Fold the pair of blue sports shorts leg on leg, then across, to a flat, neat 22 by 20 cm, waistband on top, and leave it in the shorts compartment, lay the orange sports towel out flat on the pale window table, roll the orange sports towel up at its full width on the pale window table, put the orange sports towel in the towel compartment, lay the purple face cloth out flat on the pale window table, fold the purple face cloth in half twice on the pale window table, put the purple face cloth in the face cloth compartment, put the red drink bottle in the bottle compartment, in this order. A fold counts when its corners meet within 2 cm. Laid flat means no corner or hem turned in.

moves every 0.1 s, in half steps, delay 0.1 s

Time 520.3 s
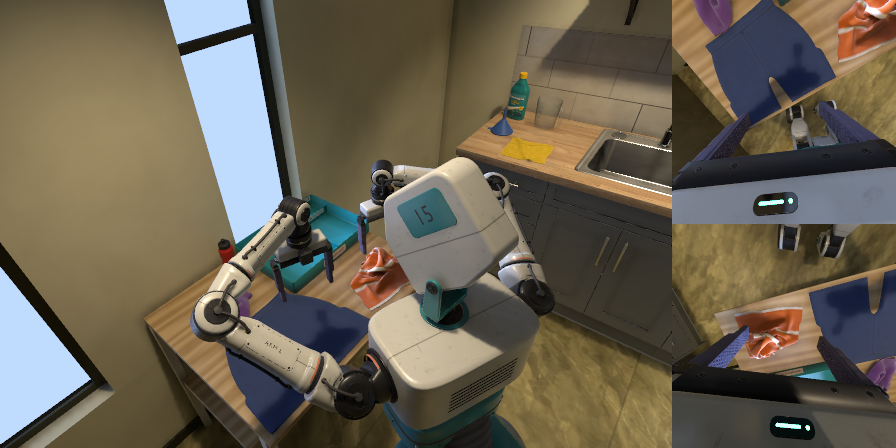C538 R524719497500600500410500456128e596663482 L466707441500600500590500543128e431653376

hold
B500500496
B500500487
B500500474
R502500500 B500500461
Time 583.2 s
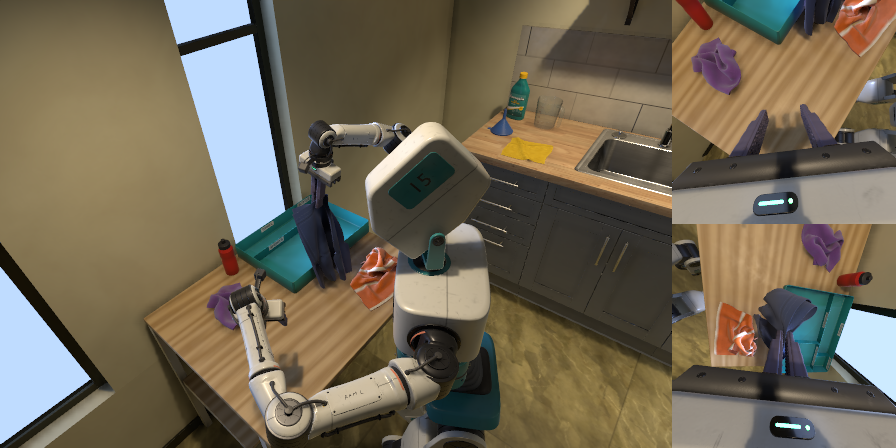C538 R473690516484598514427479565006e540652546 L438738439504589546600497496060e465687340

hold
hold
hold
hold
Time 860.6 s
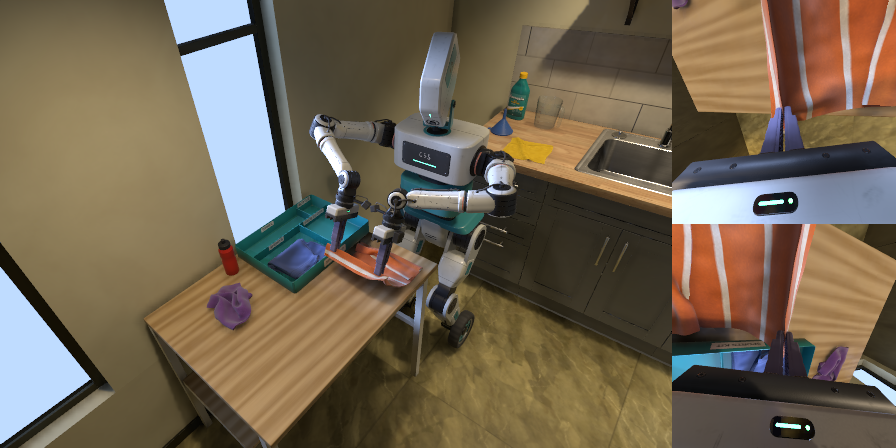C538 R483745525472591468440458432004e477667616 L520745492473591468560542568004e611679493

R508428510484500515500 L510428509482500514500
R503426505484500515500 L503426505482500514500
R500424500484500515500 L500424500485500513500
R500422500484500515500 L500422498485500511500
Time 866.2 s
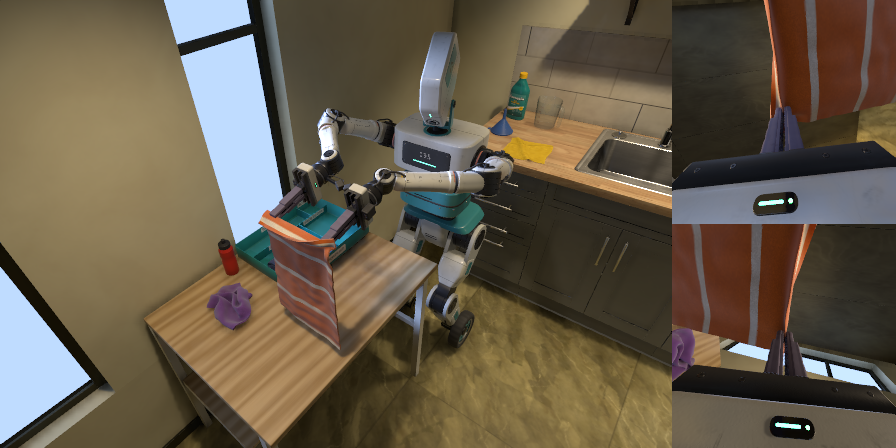C538 R444673481435521427486402484004e487660605 L481673448436521426514598516004e599667502

hold
hold
hold
hold
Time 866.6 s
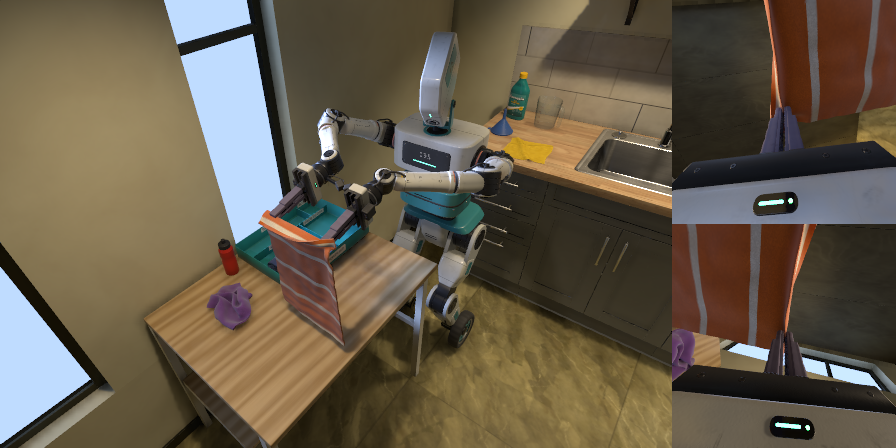C538 R444673481435521427486402484004e487660605 L481673448436521426514598516004e599667502

hold
hold
hold
hold
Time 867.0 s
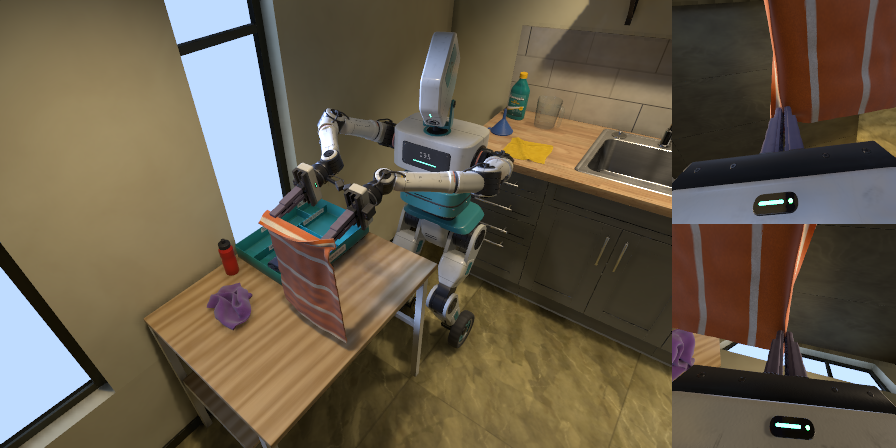C538 R444673481435521427486402484004e487660605 L481673448436521426514598516004e599667502

hold
hold
hold
hold
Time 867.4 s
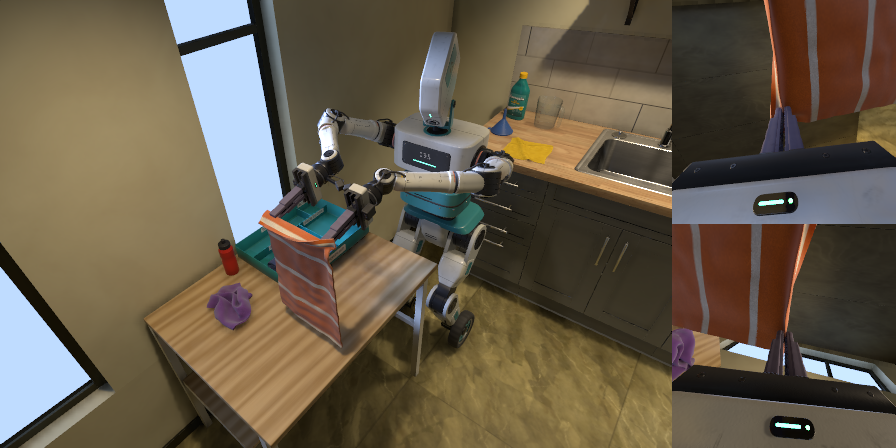C538 R444673481435521427486402484004e487660605 L481673448436521426514598516004e599667502

hold
hold
hold
hold
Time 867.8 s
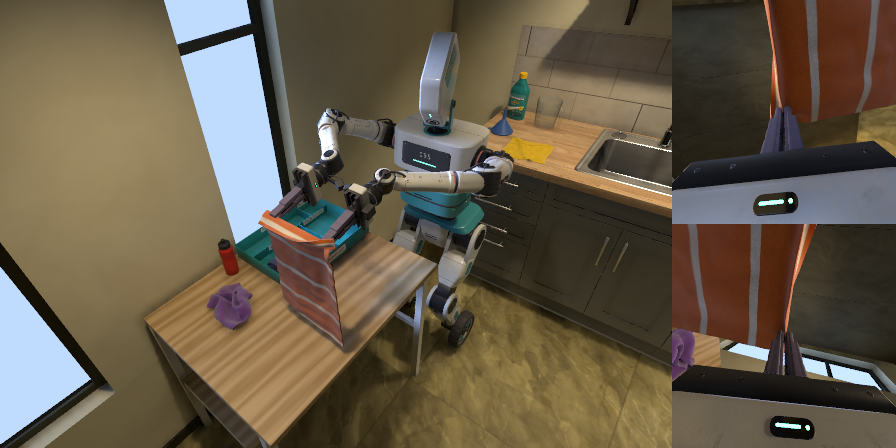C538 R444673481435521427486402484004e487660605 L481673448436521426514598516004e599667502

hold
hold
hold
hold
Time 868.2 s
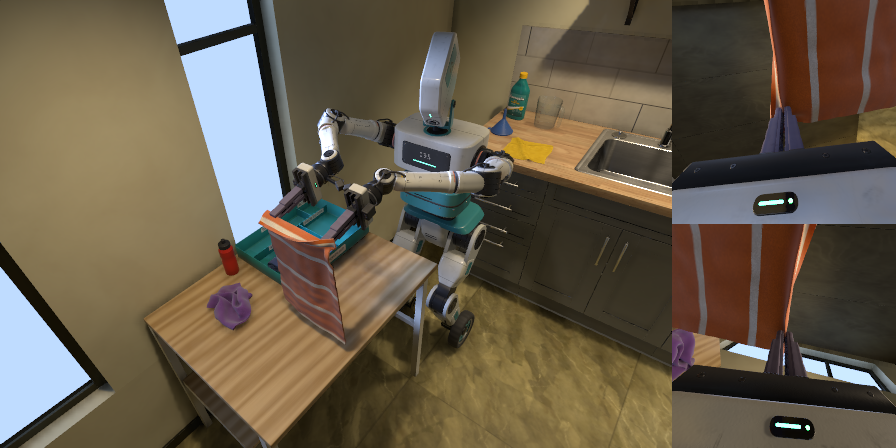C538 R444673481435521427486402484004e487660605 L481673448436521426514598516004e599667502

hold
hold
hold
hold
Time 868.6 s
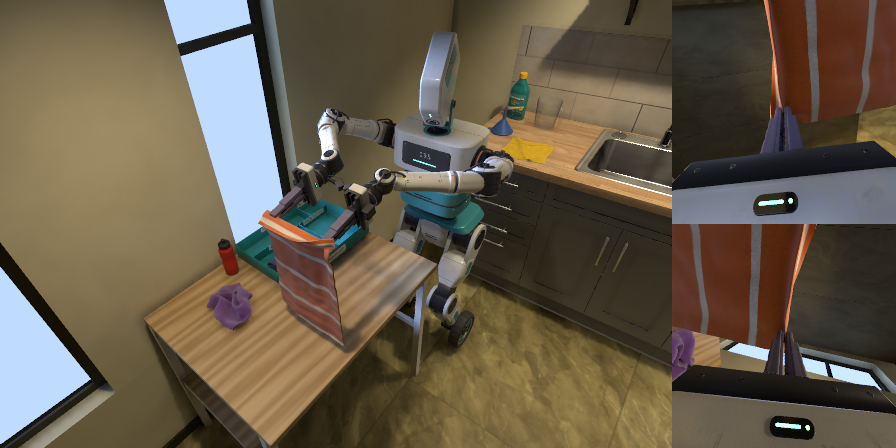C538 R444673481435521427486402484004e487660605 L481673448436521426514598516004e599667502

hold
hold
hold
hold
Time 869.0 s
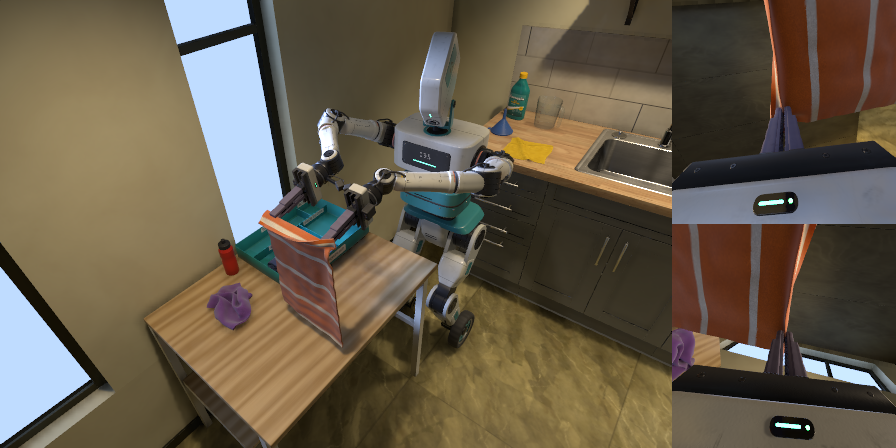C538 R444673481435521427486402484004e487660605 L481673448436521426514598516004e599667502

hold
hold
hold
hold
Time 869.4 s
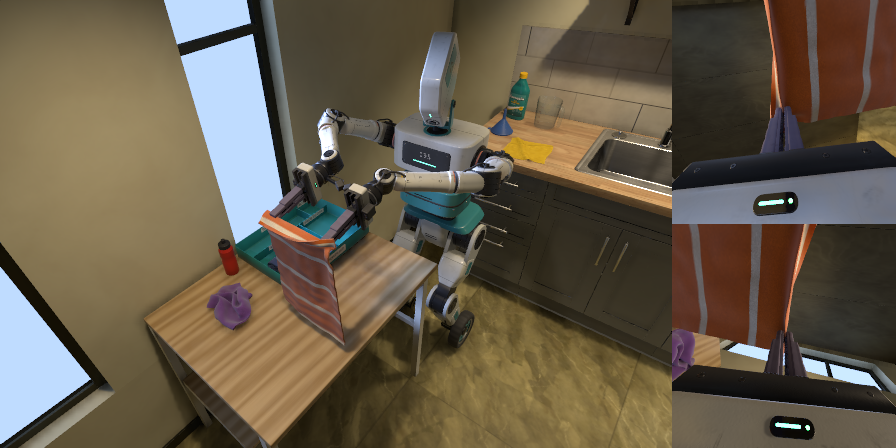C538 R444673481435521427486402484004e487660605 L481673448436521426514598516004e599667502

hold
hold
hold
hold
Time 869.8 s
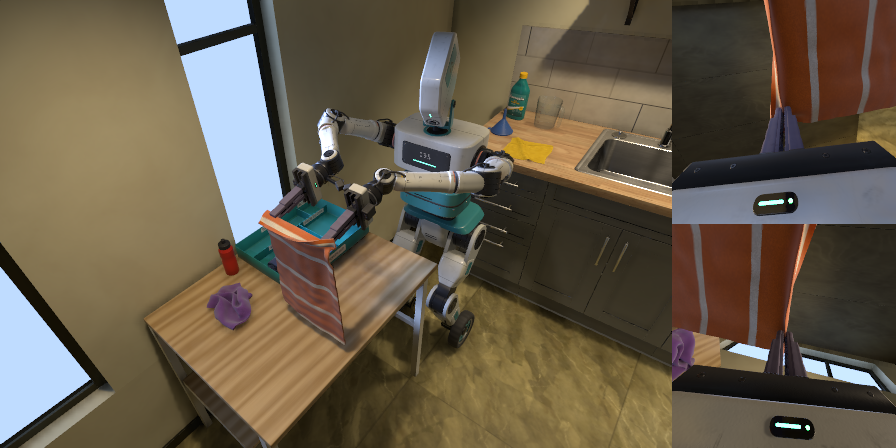C538 R444673481435521427486402484004e487660605 L481673448436521426514598516004e599667502

hold
hold
hold
hold
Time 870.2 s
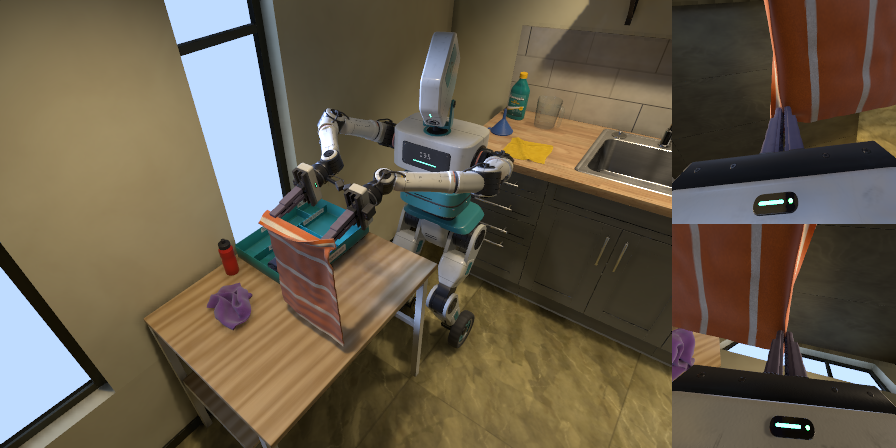C538 R444673481435521427486402484004e487660605 L481673448436521426514598516004e599667502

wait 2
R505528503500500498500 L505528505500500498500
R510556510503500497500 L510556510503502497500
R513562515505500495500e490506510 L513562515505502497500
R520554519508500494500 L518552521507500496500
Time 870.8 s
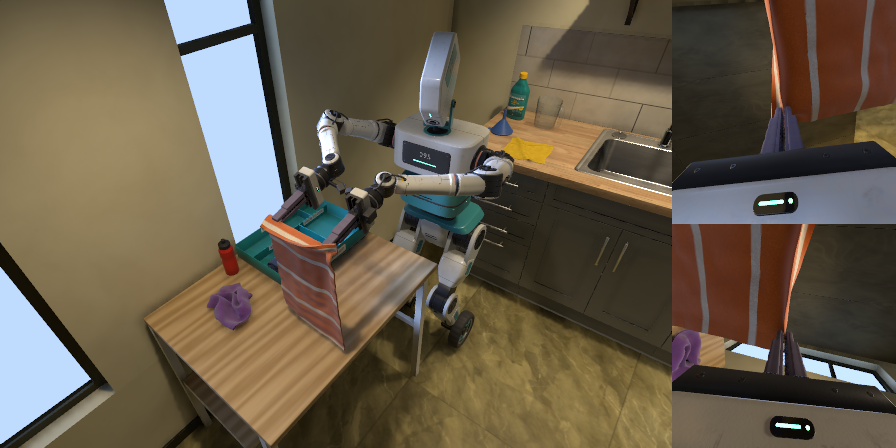C538 R445679482436523427485403483004e485661606 L482679449436523427515597517004e601669500

R528544531508500492500 L526542531508500492500
R534538539510500490500 L532538538510500490500
R539532544512500491500 L539534544513500489500e526486494
R541532544513502489500 L543532545513500489500e526482496
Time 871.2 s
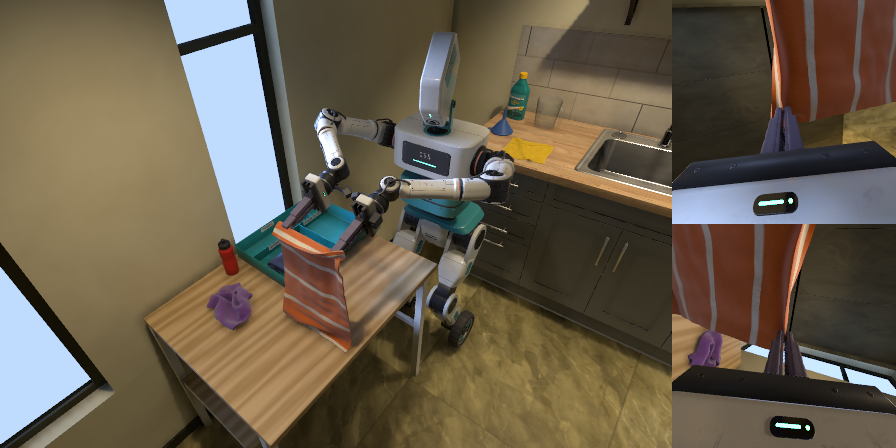C538 R450690488437531428479405477004e483661611 L488690455437530429520595523004e605671497

R539536546513502487500 L541536544513500489500
R538538542515500487500 L535538543513500487500
R534542539515500487500 L534540541515500487500
R534542539515500487500 L534542539515500487500
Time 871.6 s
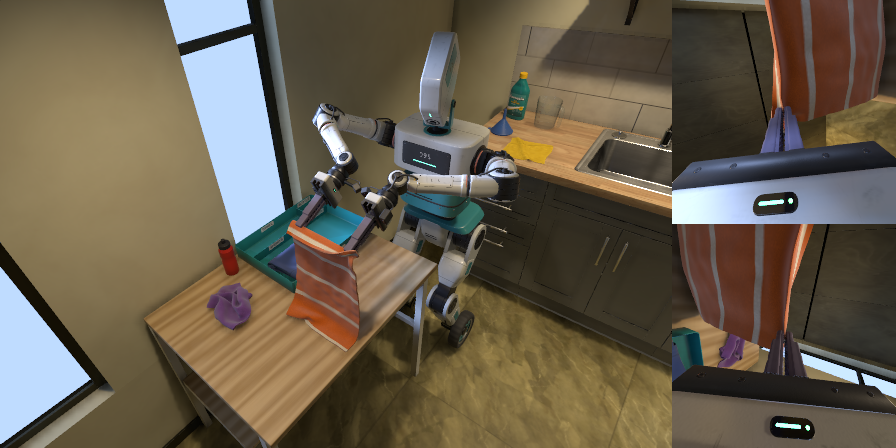C538 R459697498440543432471410468004e481658616 L497697465440542432528591531004e611669496

R532542538515500487500 L535544537513500487500
R533544536515500487500e500492510 L533544536513500487500
R533546536515500489500 L531544536515498487500
R532546538515500489500 L533544536515498487500
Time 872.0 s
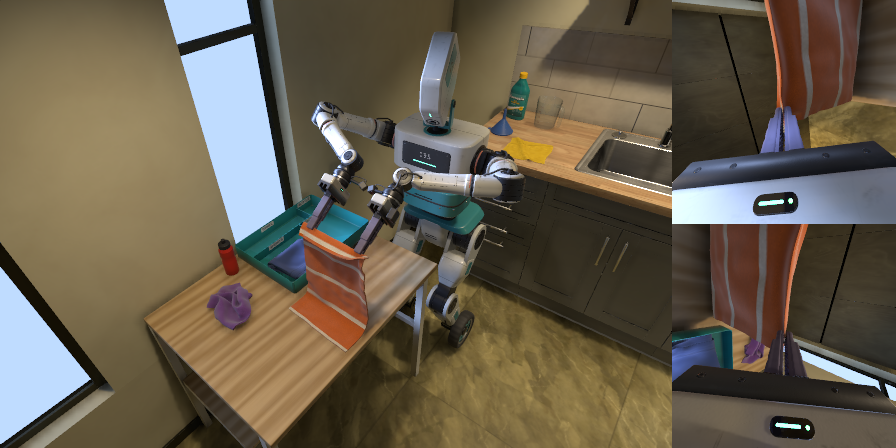C538 R466706506444554437464416460004e480657619 L503706473443553437535585539004e614669495

R532546538515500487500 L533546536516500485500
R533546536516500485500 L533546536516500485500e506498499
R533546536516500485500 L533546536515500487500
R533544536516502485500 L533544536516500485500
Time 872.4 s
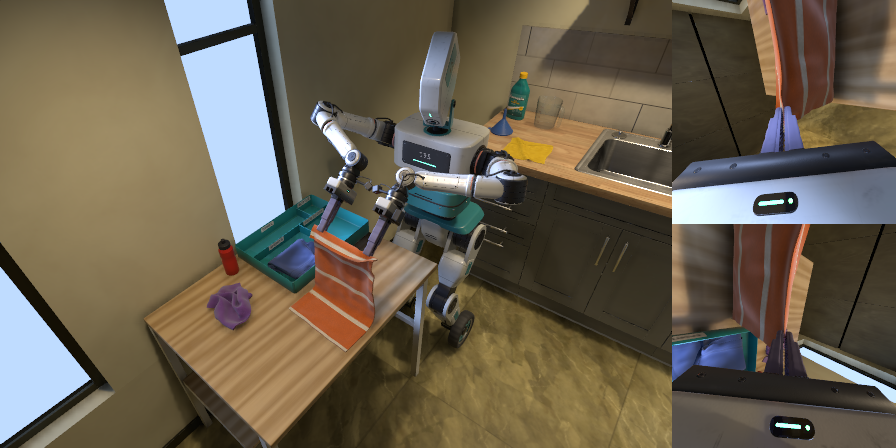C538 R474717515451567444456425450004e479658621 L511717482450567444544575550004e616670494

R533546536518500484500 L533546536518500484500
R533546536521500482500 L533546536521500482500
R533546536521500482500 L533548536521500482500
R532548538521500482500e499506496 L533548536521500482500
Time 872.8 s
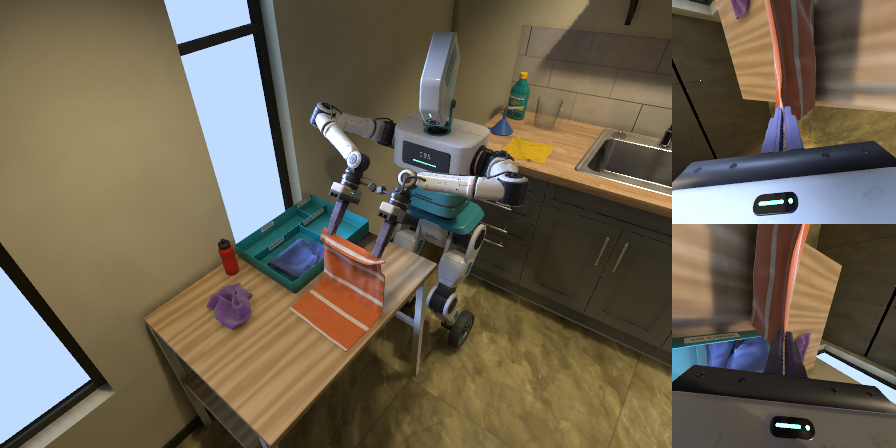C538 R482727523459579454447439441004e478660621 L519727490459579454552562559004e616671494

R530550538521500482500 L533548536521500482500
R533548536521500482500 L533548536521500480500
R531546536521500482500 L531546536521500480500e492508500
R531544536521500482500 L529544535519500482500
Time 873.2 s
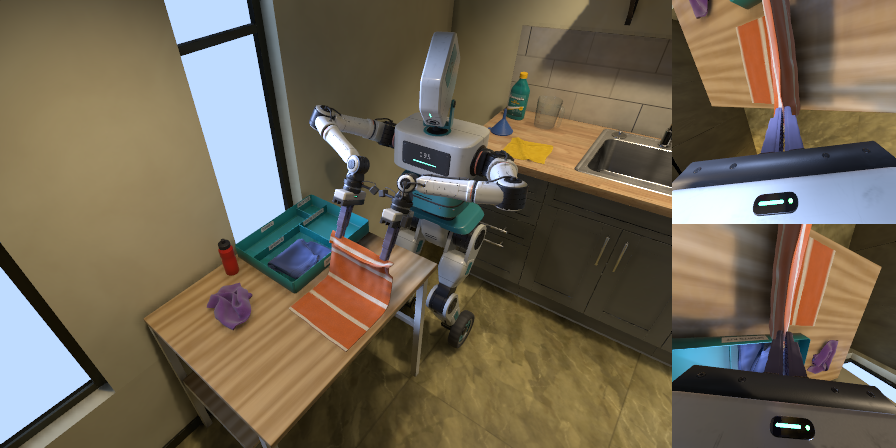C538 R489738531471590467440456433004e477662620 L526738498470590467559544567004e616675493

R531542534521500482500 L529542535519500482500
R530540531521500480500 L531542534521500480500
R528540531523500481500 L530540531523500481500
R527540533523500479500 L528540531523500481500
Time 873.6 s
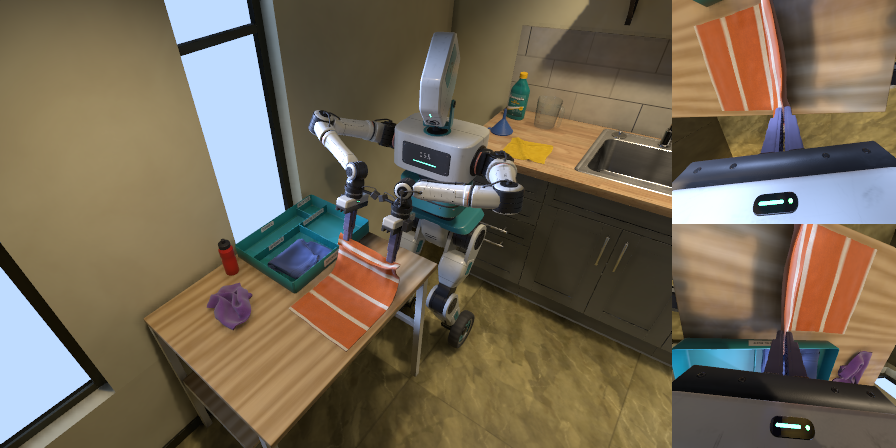C538 R496747539484597481436475428004e476667619 L533747506484597481564525572004e614678493

R527538533523500479500 L528538531523500479500
R528538531525500479500 L528538531526500477500
R528538531525500479500 L528536531525500479500
R526536531523500479500 L526536529523500479500
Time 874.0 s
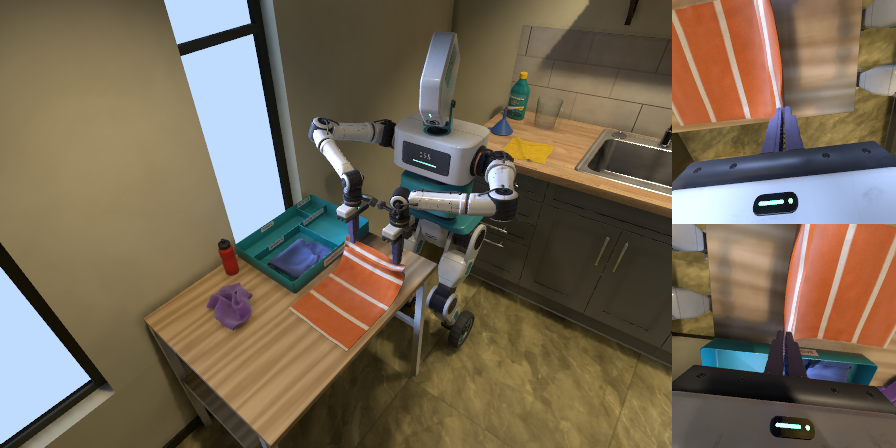C538 R502756546500600499433499425004e475673615 L539756513499600499566501575004e611684492

R524532530523500479500e503526480 L526532529523500479500e481522504
R524528528523500479500 L526530529523500479500
R525524526523500479500 L525526526523500479500
R522524528525500479500 L523524526523500479500
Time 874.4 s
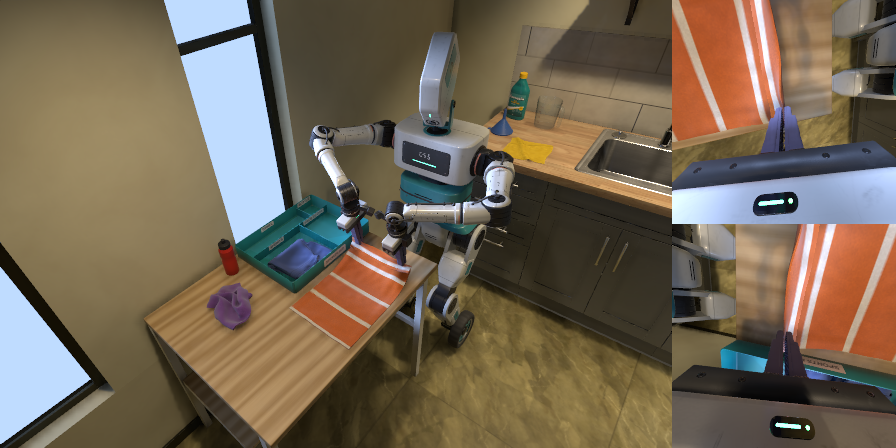C538 R507763552516597517435523427004e476679611 L545763520515597518564477573004e608689493

R523522526525500479500 L523520526523500479500
R523518526523500481500 L523518524523500479500
R521516525523500481500 L521516523523500481500
R519516523523500479500 L521516523523500481500
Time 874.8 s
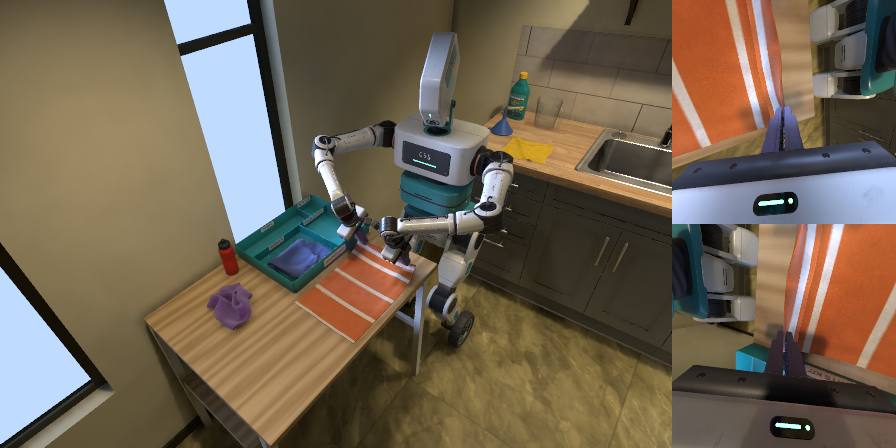C538 R512768558531589534441546434004e477687606 L550768525530589535559454566004e603696494

R519514523523500479500 L521514523521500478500
R518510521523498481500 L520510521521500480500
R511504513 L512506511513502489500e486512509
R505502505505500497500 L503502503
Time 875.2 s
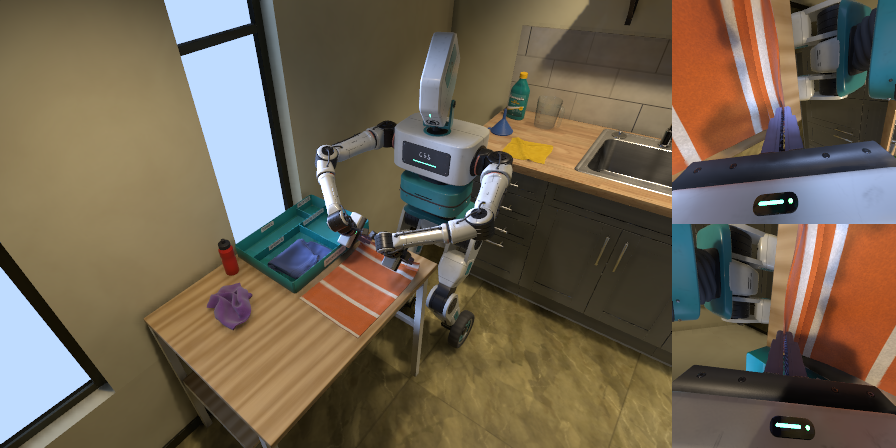C538 R517771563544575549450566444004e480696601 L554771530543576549550435557004e599704497

R500500502
hold
R499500498 L499500498500498498500
R494500492502500499500 L494500490503498497500
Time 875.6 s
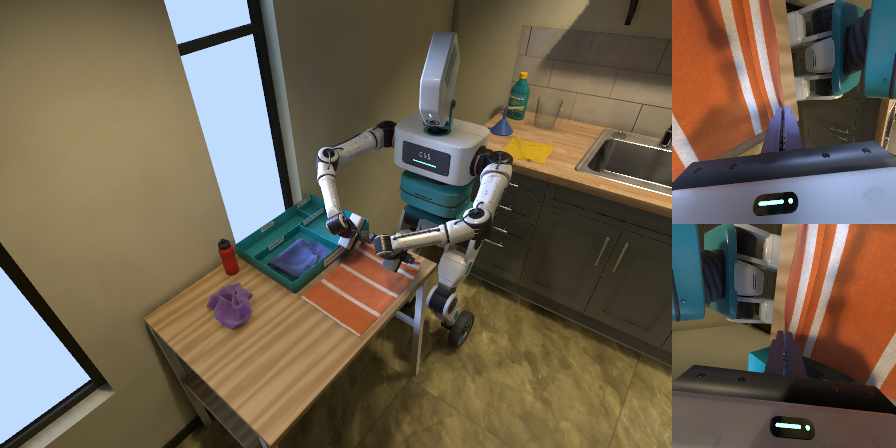C538 R517771564545574550451567445004e480697600 L555771531544575550550433555004e598704497

R487502487503500497500 L488502483503500497500
R484504482503500497500 L484504482503500495500
R484504482 L486506482503500495500
R485508484502498499500 L486510482
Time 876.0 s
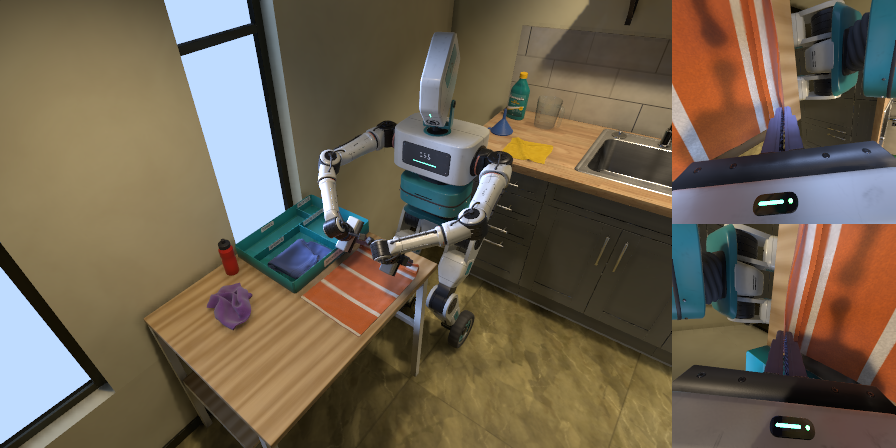C538 R515772561546572551452569446004e482699598 L552771528546572552547431554004e594705500

R487512487504498499500 L487512485502502499500
R492508492502500499500 L494508490
L499502498500500500500
R498500500
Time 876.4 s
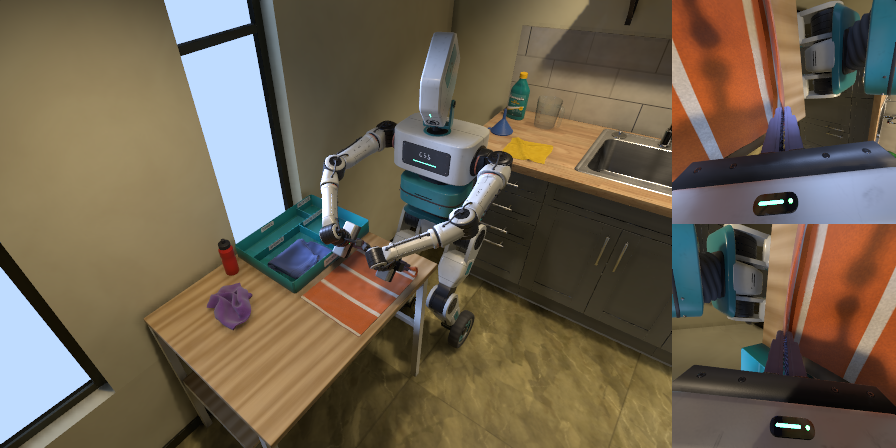C538 R512773558547571553453571447004e486702593 L550773525547570553546429552004e589707504

hold
R500500500
R500500500
R497504497 L497506495
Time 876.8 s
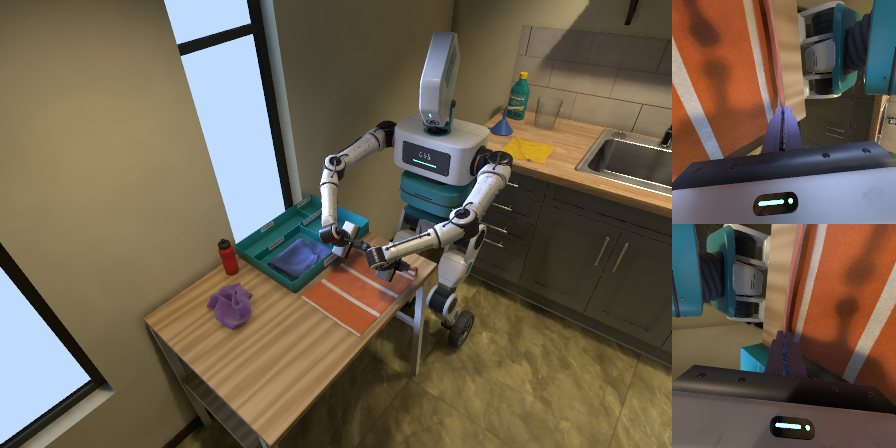C538 R512773558547571553453571447004e486702593 L550773525547570553547429553004e589707503

R493510494 L494512492
R494514492 L492514492
R494514492 L492514492
R494516492 L494514492498502501500
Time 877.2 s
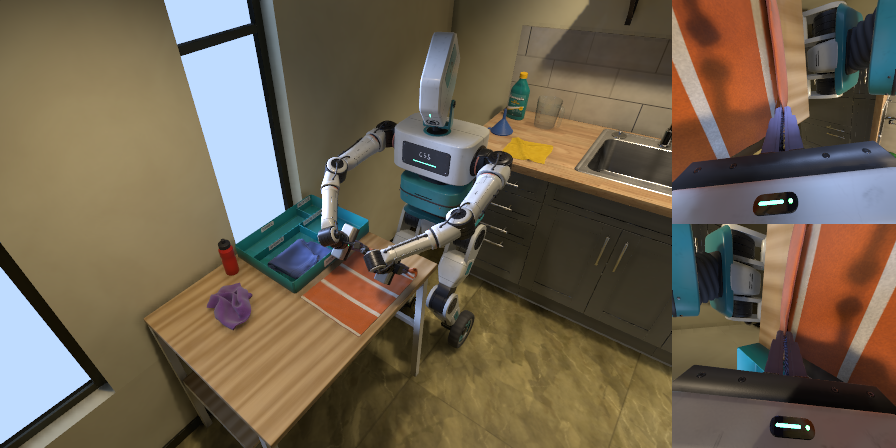C538 R511775556547570553453571447004e488703592 L548776523547570554546429553004e587709505

R492516492500500502500 L494514490
R492516492499498504500 L494514490498500501500
R493514494 L494514492
R497508497 L497510495
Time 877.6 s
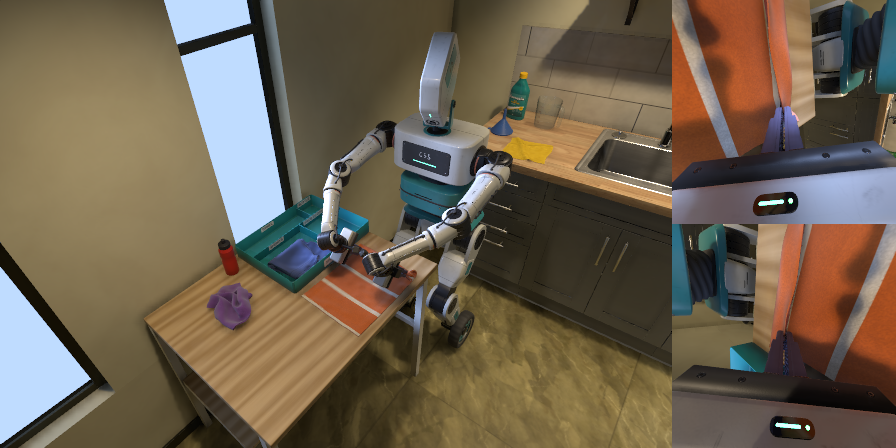C538 R509779555546571553453570447004e491706589 L547779522546571553547430553004e585710508

hold
hold
R498496500498500501510 L499498498498500501510
R497492497498500501520 L497494495498500501520
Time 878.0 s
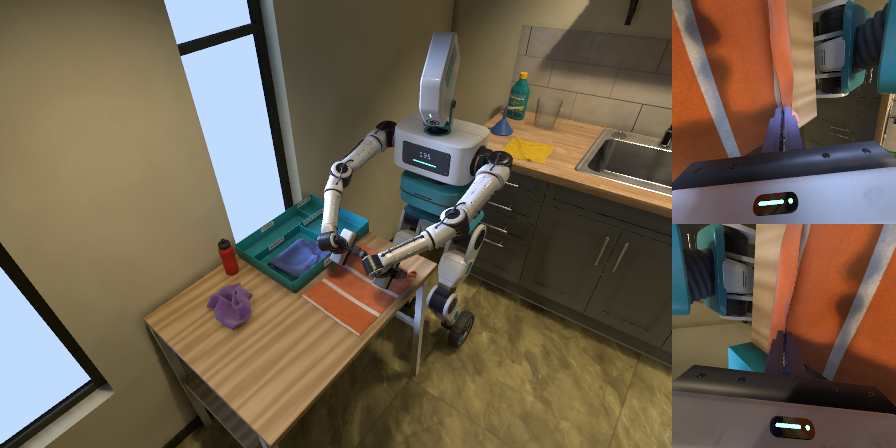C538 R509779555546571553453570446004e492707588 L546779521546571553547430553004e584711509

R497492497500500500500 L497492495
R499494498 L498494500
hold
hold
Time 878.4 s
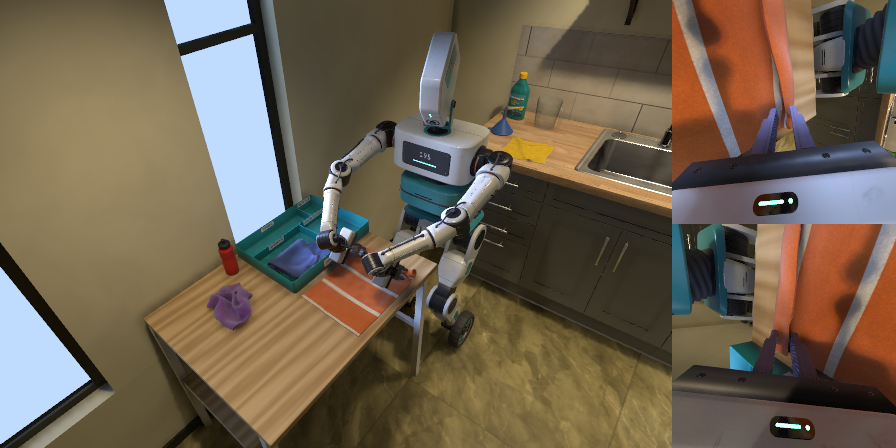C538 R508778554546572552452569446024e491706589 L546778521546572552548431554024e584710508

hold
R496498491492500508504 L494496492492500508505
R490494483482502516508 L487492487482500516508e532466466
R489488485478502517500 L487486487479500518500e539458466
R494484490478500517512e463446537 L489484493479500518512e540462468
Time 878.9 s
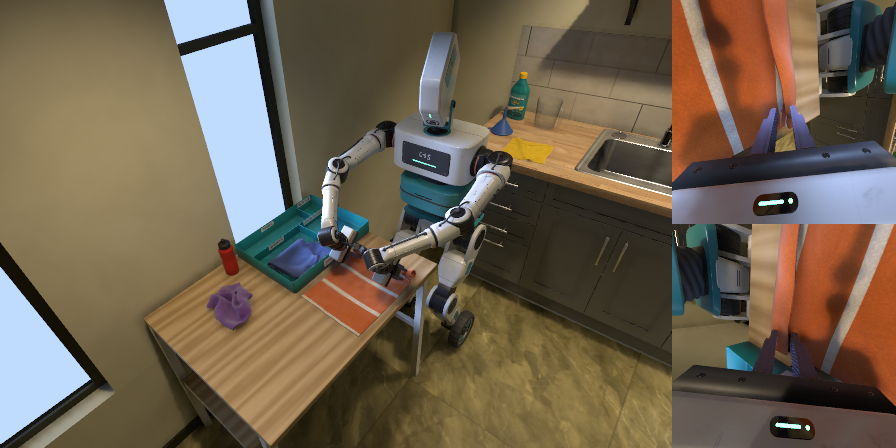C538 R507777552541578547448563442024e488702591 L544777519542578547552438558024e587706504

R498480491478500517500 L493482496479500520500e546462468
R499478494479500518503 L495478497481500520516e546460472
R499480496479500518500 L496478499481500518500e540464476
R499482498479502518500 L496482499479498518500
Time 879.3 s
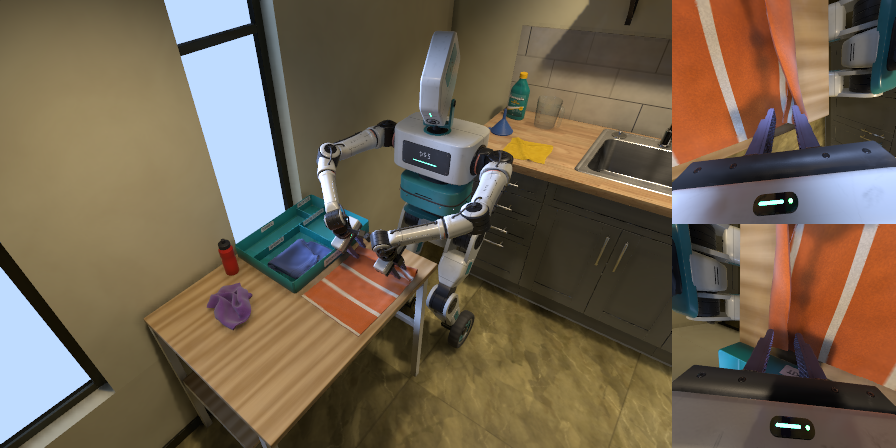C538 R507773550529590533441544433039e481690599 L543773518529590533560456567040e597697498

R500488500479502518500 L500488500479498518500
R504494501479500518500 L501494504479500518500
R509498504479500518500 L504498509479500518500
R510498509479500518500 L506498512479500518500
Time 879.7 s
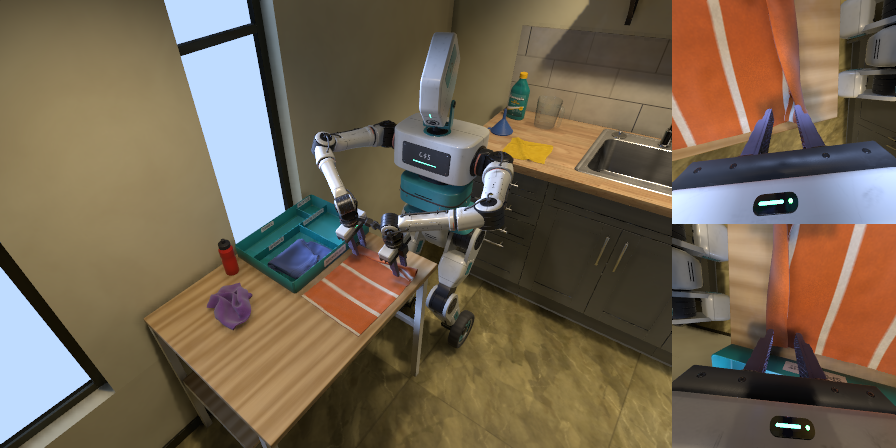C538 R507770550516597518435524427039e477682607 L543770518516597517564476573040e605691494

R514498511479500518500 L510500517481500518500
R517498514479500518500 L512500519481500518500
R521500517479500518500 L513500522479500518500
R523500518482500516500e504468509 L513498524480500516500
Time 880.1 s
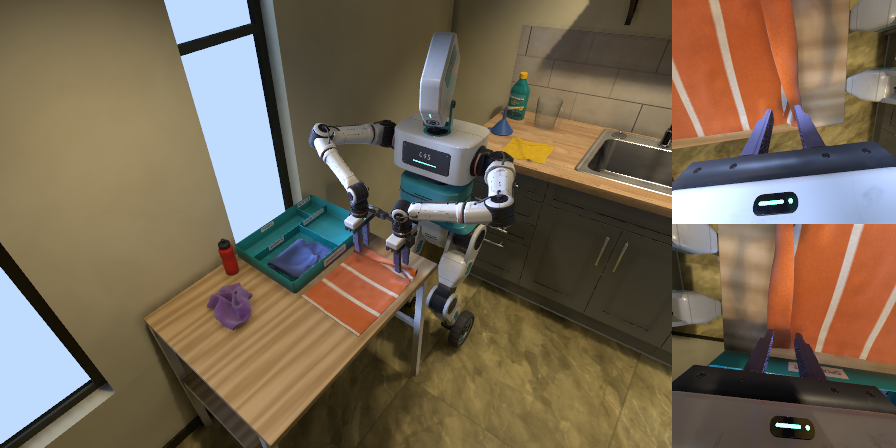C538 R510770553501600501433502425039e475676613 L544770522501600502566498575040e611688492

R514500511490500510500 L509498516490500510500
L503500505
R500502500500500500500
L500500500500502500500
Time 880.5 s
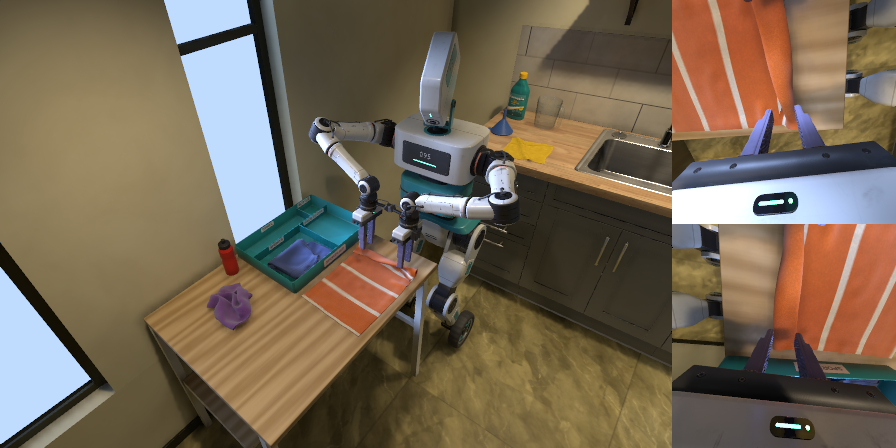C538 R513770555493599492434490426039e476672614 L546770525493599492566510575040e613686491

hold
L500500500500500500500
L502502499500500500505
L513502495503500497500
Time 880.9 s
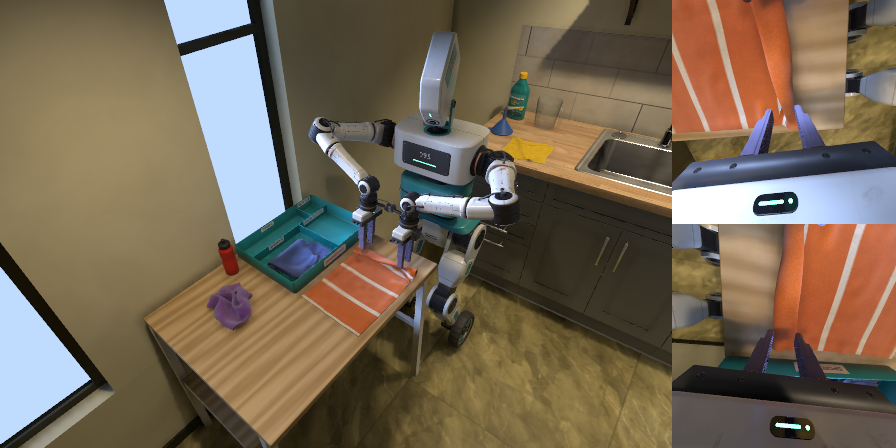C538 R513770555493599492434489426039e476672614 L546770525493599492566510574040e613686491

L523504491505500495510
L523508489508498494500
L520512492508498494500
L514518493505500495500
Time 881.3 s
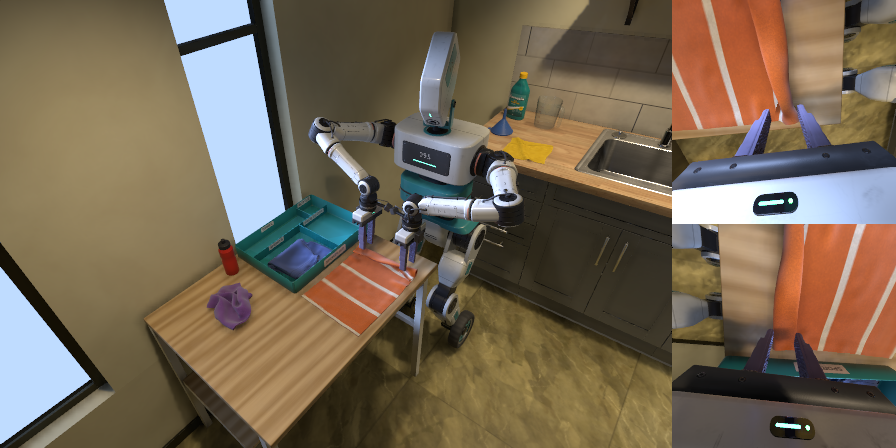C538 R513770555493599492434490426039e476672614 L550771523496600496566506575050e617687490

L512522494503500497500
L507526496503500497500
L505528497503500497500e498508500
L502518499
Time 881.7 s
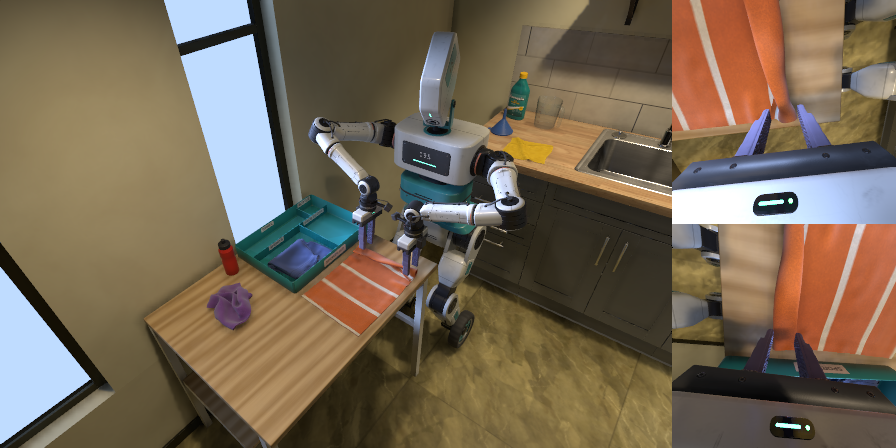C538 R513770555493599492434490426039e476672614 L553776522499600499566501575050e618689490

hold
hold
hold
L500502500500500500488
hold
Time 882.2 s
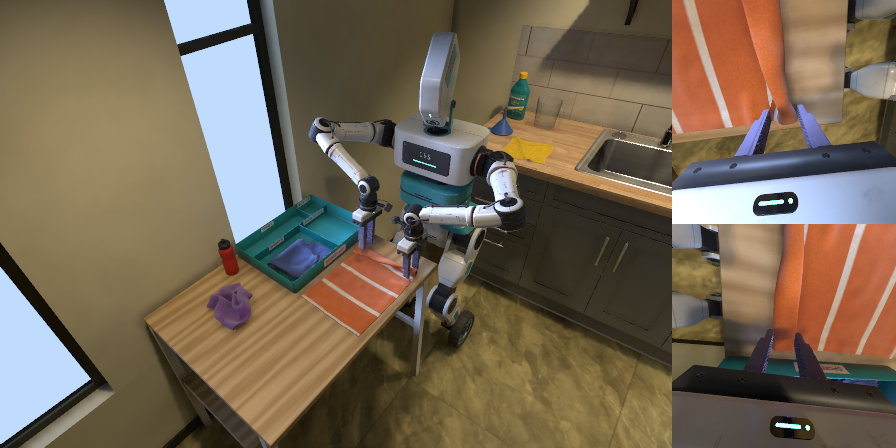C538 R513770555493599492434490426039e476672614 L553778522500600500566500575050e618690490

L500500500
hold
L500500500500500500488
hold
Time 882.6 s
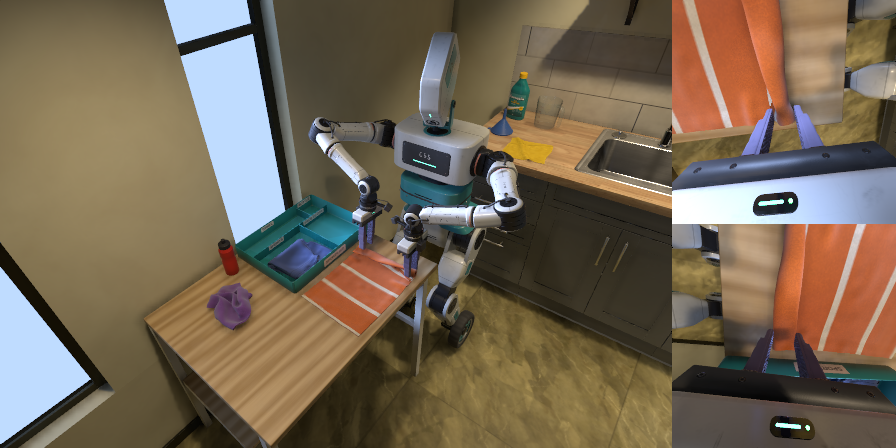C538 R513770555493599492434490426039e476672614 L553778522500600500566500575028e618690490

hold
hold
L500500500500500500490
L500500500500500500490
L500500500500500500497
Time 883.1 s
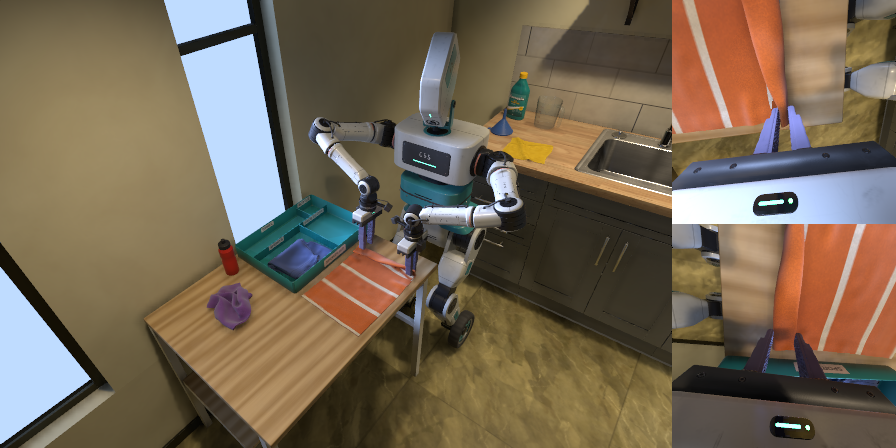C538 R513770555493599492434490426039e476672614 L553778522500600500566500575015e618690490

hold
L500500500500500500493
L500500500500500500493
L500500500500500500494
L500500500500500500494
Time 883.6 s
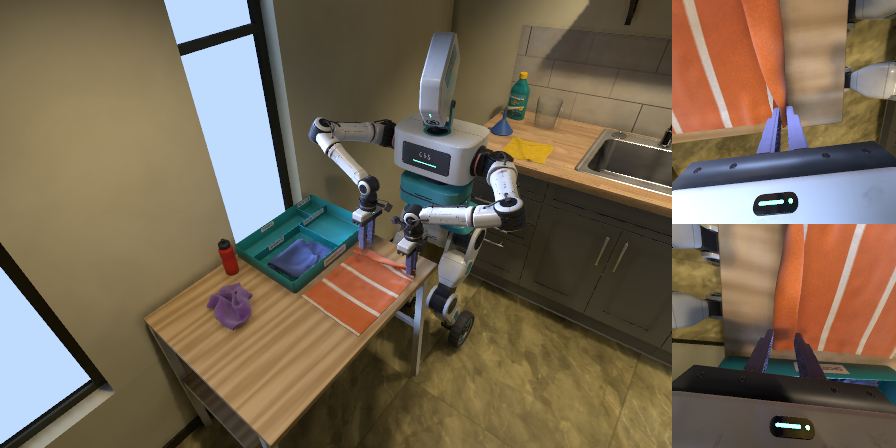C538 R513770555493599492434490426039e476672614 L553778522500600500566500575006e618690490

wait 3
L500500500500500500490
hold
hold
L500494500510500492500
L500488500518500484500
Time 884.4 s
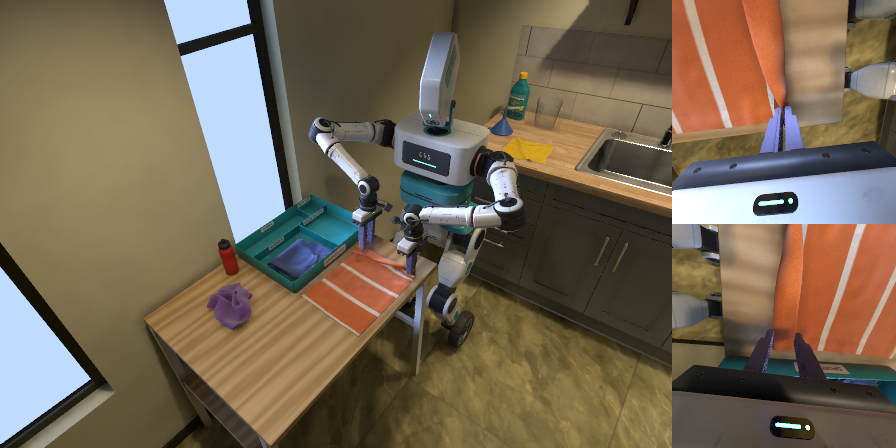C538 R513770555493599492434490426039e476672614 L553778522500600500566500575005e618690490

L500486500521500482500
L498488500521502482500
L500490500521502480500
L500494502521500480500
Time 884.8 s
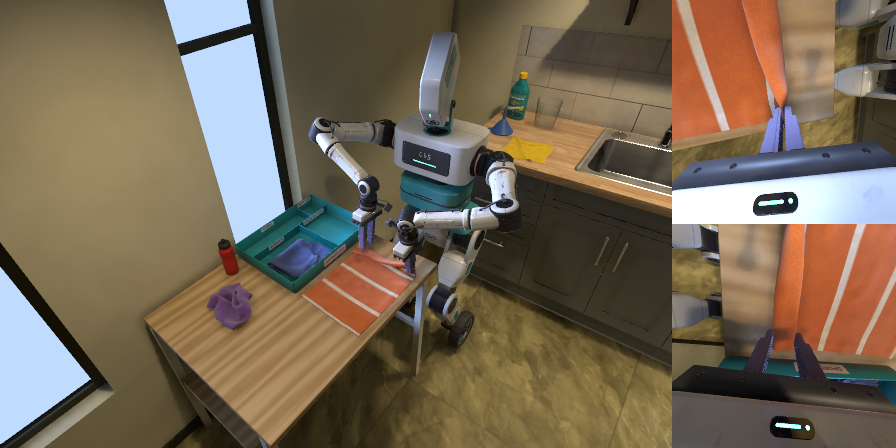C538 R513770555493599492434490426039e476672614 L553775522513598514565481573005e614691491

L500496500521500482500
L500498500521500482500
L499498498521500482500
L497498497521500482500
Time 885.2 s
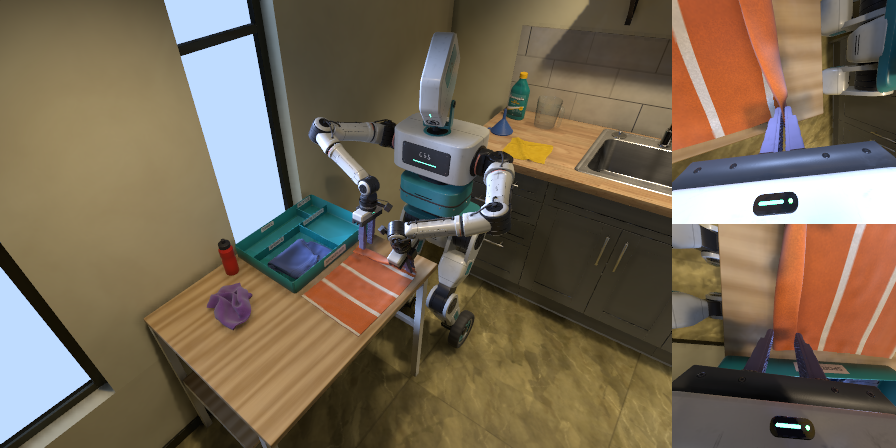C538 R513770555493599492434490426039e476672614 L553774522527592530561460568005e608696493

L497500497521500482500e457520519
L499500498519500480500
L497500495519500480500
L497500495518500484500
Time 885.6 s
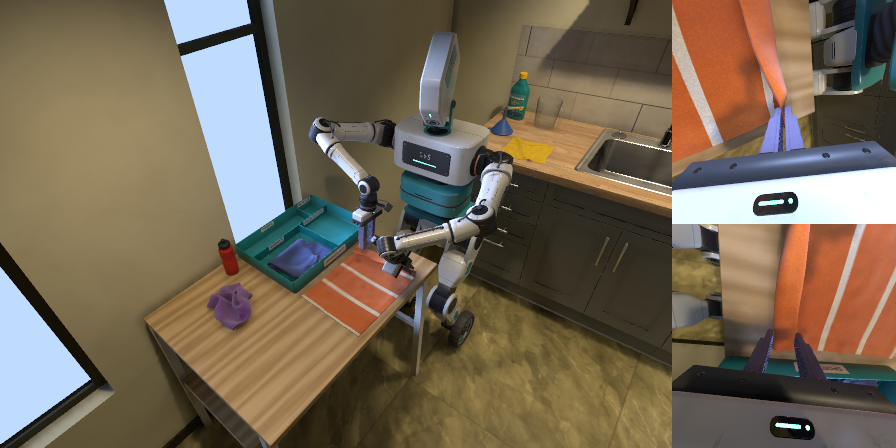C538 R513770555493599492434490426039e476672614 L552774521539581544554441561005e598700497

L499500498512500491500
hold
hold
L507502506500500498500
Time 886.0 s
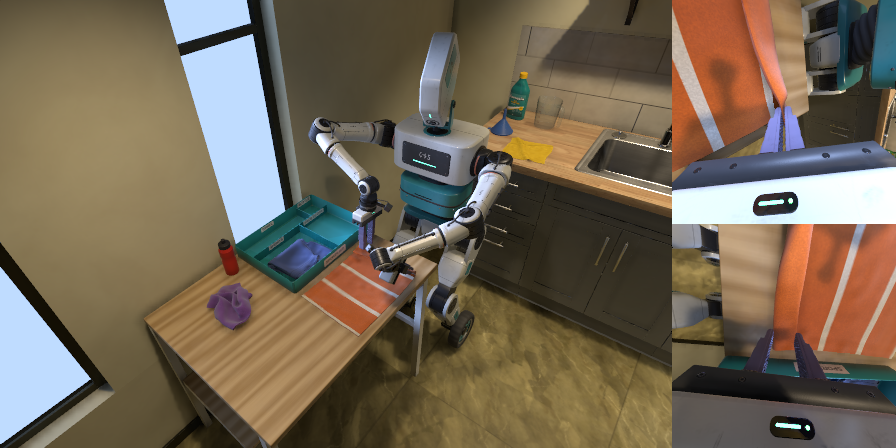C538 R513770555493599492434490426039e476672614 L552774521545573551549432554005e592705501

L510506509503500495500
L509508506
L503510503503500497500
L497510497
